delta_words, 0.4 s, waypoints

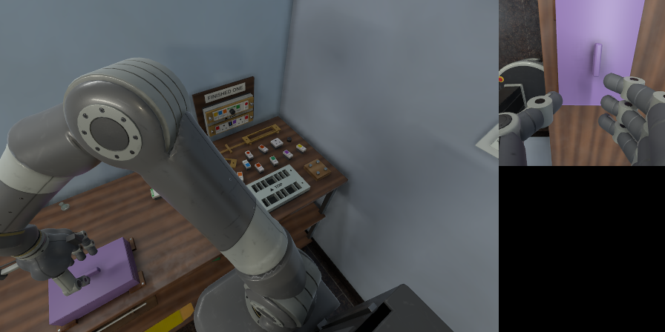R -461 650 185, -2 100 4, -50 -5 86, 49, tips 0 -37 176, 30 35 179, 0 35 179, -30 35 178. Base. Camera 843, 0 76 65, 100 0 0

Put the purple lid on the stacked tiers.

done
